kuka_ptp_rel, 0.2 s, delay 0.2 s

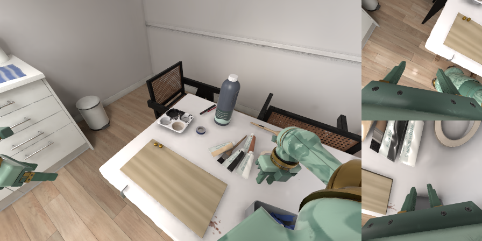R joints -35 36 34 135 99 -129 82, 204 -418 840, -2 7 -100, -49 -87 -5, 28. L joints 59 50 -51 102 98 -92 19, 538 234 939, 28 -31 -91, -76 -65 -1, 80. Torso joints 324. Base. Head -29 44. Camera 143 -39 1364, 63 -35 -69, -48 -88 0

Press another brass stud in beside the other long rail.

R: PTP_REL {A1 15.26, A2 3.77, A3 -15.45, A4 -3.98, A5 0.64, A6 -1.69, A7 1.48}
